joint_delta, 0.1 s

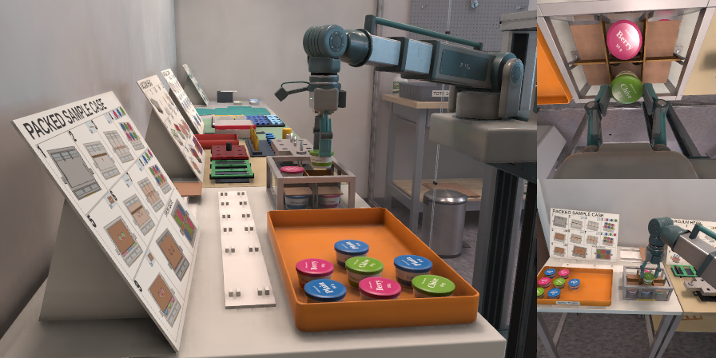R joints -31 97 90 90 0 -97 31, 595 328 127, 0 0 -100, -1 -100 0, 53. Torso joints 650. Camera 832 1409 328, -11 -97 -24, -99 11 0

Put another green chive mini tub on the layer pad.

R499477498498500523501496
